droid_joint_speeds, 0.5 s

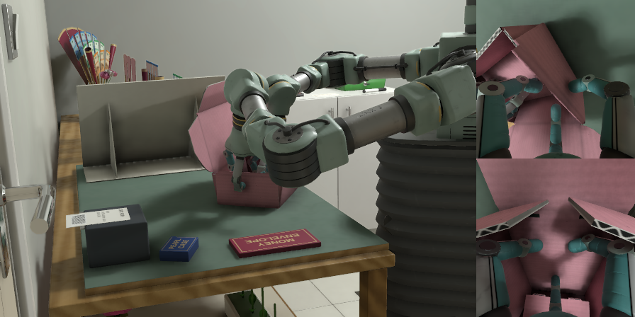R joints 87 21 -95 97 -125 90 82, 512 -27 18, 10 13 -99, -85 52 -2, 75, tips 0 -30 132, 25 14 130, -67 39 145. L joints 68 36 -60 104 -139 111 113, 520 120 69, 13 -30 -94, 6 95 -29, 45, tips 0 30 133, 26 -15 132, -26 -15 133. Torso joints 242. Base. Camera 91 1405 439, 32 -92 -23, -95 -32 -4

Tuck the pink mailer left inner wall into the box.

[0.09, -0.03, 0.04, 0.01, 0.05, 0.08, 0.00, 0.49, 0.000, 0.000, 0.000, 0.000, 0.000, 0.000, 0.005, -0.003, 0.007, 0.01, -0.04, -0.08, -0.06, -0.02, 0.04, 0.00, 0.78, 0.000, -0.004, -0.003, -0.016, 0.000, -0.007, 0.012, 0.007, -0.006, 0.000, 0.000, 0.000, 0.000]
